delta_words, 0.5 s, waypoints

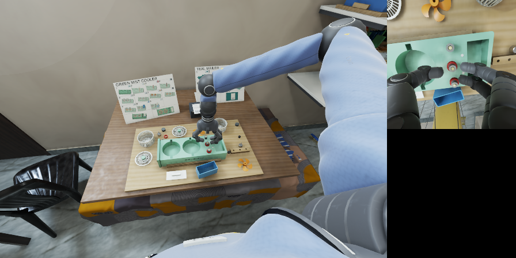R 77 681 538, 4 100 0, 100 -4 -5, 32, tips 0 -28 159, 15 26 160, -15 26 160. Base. Head -18 47. Camera 1600, 0 73 68, 100 0 0

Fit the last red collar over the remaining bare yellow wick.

R left 180 down 15 away 78 tipnear 1 ccw 31 tipleft 1 open 1t500500500i500500500m500500500 B500500500
